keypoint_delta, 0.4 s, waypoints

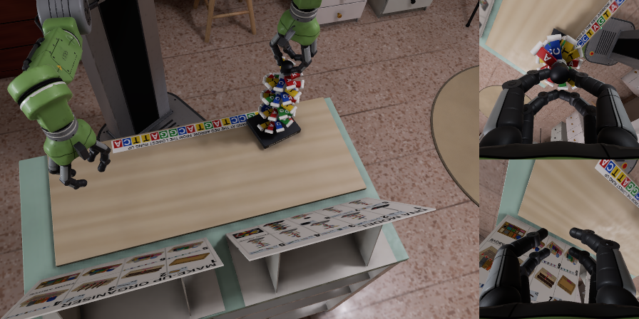R -283 801 422, 4 100 -3, 66 0 75, 33, tips 19 -24 146, 18 24 147, -18 24 147, -18 -24 146. L 175 772 731, 0 100 0, -83 0 56, 23, tips 18 19 146, 18 -19 146, -18 -6 141, -18 6 141. Base. Camera 1063, 5 87 50, 100 -6 0

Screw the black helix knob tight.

R500500500497500496503500503t500500500i500500500m500500500r500500500 L508499487534499502467499494t500481493i500526489m500511495r500489495 B500500500
